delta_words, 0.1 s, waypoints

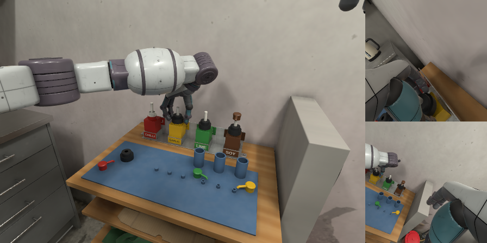R 175 -37 209, 0 100 0, 46 0 89, 119, tips 21 -14 152, 30 130 154, 6 130 155. L -11 355 757, 1 100 -1, 84 -1 -54, 56, tips 21 -19 153, 30 -96 155, 6 -96 155. Camera 472, 1 44 90, 100 -2 0

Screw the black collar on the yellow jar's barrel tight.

R right 0 tipaway 0t500500500i500500500 L left 1 up 2 away 1 ccw 2 tipleft 1 open 1t500500500i500499500m500500500
